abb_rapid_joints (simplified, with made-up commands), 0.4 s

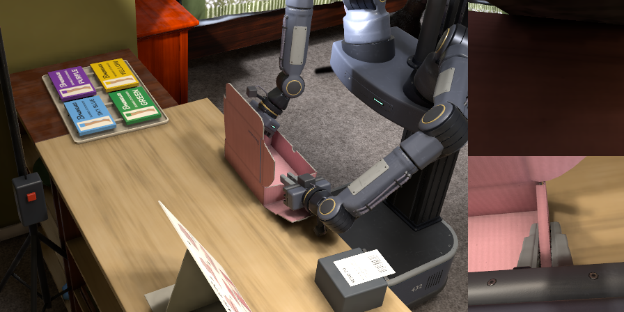R joints -23 70 -11 104 39 -35 -22, 556 -65 748, 67 -4 -74, -6 -100 0, 10. L joints 39 82 29 59 18 74 51, 537 149 775, -6 -97 -24, 100 -6 0, 10. Torso joints 514. Base. Camera 1367 1221 1870, -42 -68 -61, -87 50 4
T_ROB_R: MoveAbsJ [-23.3,70.3,-11.5,103.6,38.7,-35.0,-21.7], v10, fine, tool0;
T_ROB_R: g_MoveTo 9.7;
T_ROB_L: MoveAbsJ [39.1,82.3,28.6,58.8,18.1,74.0,50.6], v10, fine, tool0;
T_ROB_L: g_MoveTo 10.1;
Set_torso [514.1];
Set_base [0.0,0.0,0.0];

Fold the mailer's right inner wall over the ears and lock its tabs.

T_ROB_R: MoveAbsJ [-22.1,73.3,-11.2,101.6,38.0,-35.8,-20.7], v40, fine, tool0;
T_ROB_R: g_MoveTo 8.3;
T_ROB_L: MoveAbsJ [39.0,82.5,28.5,58.5,18.1,74.1,50.8], v10, fine, tool0;
T_ROB_L: g_MoveTo 10.2;
Set_torso [513.2];
Set_base [0.0,-0.1,0.0];
